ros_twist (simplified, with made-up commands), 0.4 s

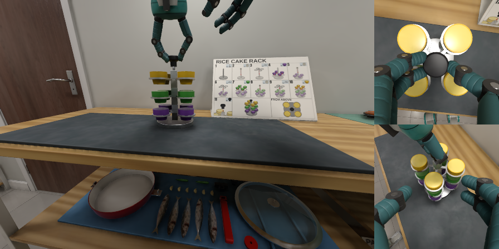R 541 -117 295, 49 59 -64, 77 -64 1, 65, tips 0 -42 145, 12 40 147, -12 41 147. L 624 -14 227, 36 -7 -93, -18 -98 0, 24, tips 0 21 145, 12 -20 146, -12 -19 146. Camera 193 -10 142, 95 -10 -30, -11 -99 0

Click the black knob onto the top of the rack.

right_twist: {linear: {x: 0.000, y: 0.000, z: 0.000}, angular: {x: 0.00, y: 0.00, z: 0.00}}
right_gripper: {position: 0.066}
right_thumb: {thumb_x: 0.000, thumb_y: 0.000, thumb_z: 0.000}
right_index: {index_x: 0.000, index_y: 0.000, index_z: 0.000}
right_middle: {middle_x: 0.000, middle_y: 0.000, middle_z: 0.000}
left_twist: {linear: {x: 0.000, y: 0.000, z: -0.008}, angular: {x: 0.00, y: 0.00, z: 0.00}}
left_gripper: {position: 0.009}
left_thumb: {thumb_x: 0.000, thumb_y: 0.000, thumb_z: 0.000}
left_index: {index_x: 0.000, index_y: 0.000, index_z: 0.000}
left_middle: {middle_x: 0.000, middle_y: 0.000, middle_z: 0.000}
